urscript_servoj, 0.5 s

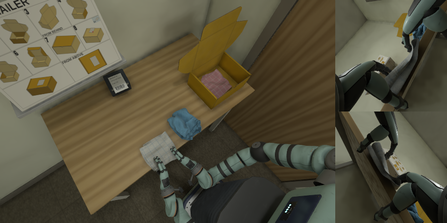R joints 34 8 -83 63 -46 -95 134, 469 3 -25, 88 -12 -45, 47 25 85, 75, tips 13 -5 105, 18 83 105, 3 83 105. L joints -1 -1 -8 84 -36 28 4, 490 123 4, 88 -13 -46, -39 37 -85, 75, tips 13 5 104, 18 -83 105, 3 -83 105. Torso joints 266. Base. Camera 384 190 897, 28 -31 -91, -70 -72 3
servoj([0.5938, 0.1424, -1.4409, 1.1032, -0.7952, -1.6561, 2.3451]) # right
rq_move(18) # right
set_thumb([0.013, -0.005, 0.105]) # right
set_index([0.018, 0.083, 0.105]) # right
set_middle([0.003, 0.083, 0.105]) # right
servoj([-0.0241, -0.0173, -0.1438, 1.4634, -0.6362, 0.4832, 0.0675]) # left
rq_move(18) # left
set_thumb([0.013, 0.005, 0.104]) # left
set_index([0.018, -0.083, 0.105]) # left
set_middle([0.003, -0.083, 0.105]) # left
set_torso([0.266])
set_base([0.000, 0.000, 0.0000])

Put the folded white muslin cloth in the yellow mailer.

servoj([0.5938, 0.1424, -1.4419, 1.1014, -0.7927, -1.6528, 2.3433]) # right
rq_move(65) # right
set_thumb([0.013, -0.004, 0.104]) # right
set_index([0.018, 0.075, 0.107]) # right
servoj([-0.0309, -0.0121, -0.1505, 1.4840, -0.6345, 0.4648, 0.0800]) # left
rq_move(59) # left
set_thumb([0.013, -0.003, 0.104]) # left
set_index([0.018, -0.076, 0.105]) # left
set_middle([0.003, -0.076, 0.105]) # left
set_base([0.000, 0.000, 0.0001])
